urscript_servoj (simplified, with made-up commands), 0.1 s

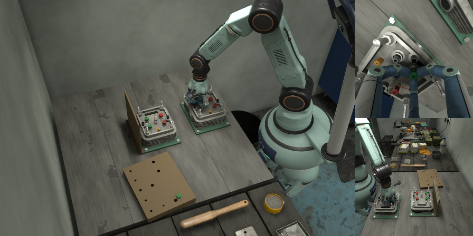R joints 40 14 125 11 33 27, 276 -246 76, 1 0 -100, 24 -97 1, 14, tips 0 -15 132, 13 8 132, -13 7 132. Torso joints 238. Base. Camera 791 885 1287, -24 -64 -73, -94 34 1
servoj([0.6975, 0.2463, 2.1884, 0.1986, 0.5799, 0.4756])
rq_move(229)
set_thumb([0.000, -0.015, 0.132])
set_index([0.013, 0.008, 0.132])
set_middle([-0.013, 0.007, 0.132])
set_torso([0.238])
set_base([0.000, 0.000, 0.0000])

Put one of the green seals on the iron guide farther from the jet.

servoj([0.6977, 0.2459, 2.1893, 0.1990, 0.5792, 0.4751])
rq_move(221)
set_thumb([0.000, -0.017, 0.132])
set_index([0.015, 0.008, 0.132])
set_middle([-0.016, 0.008, 0.132])
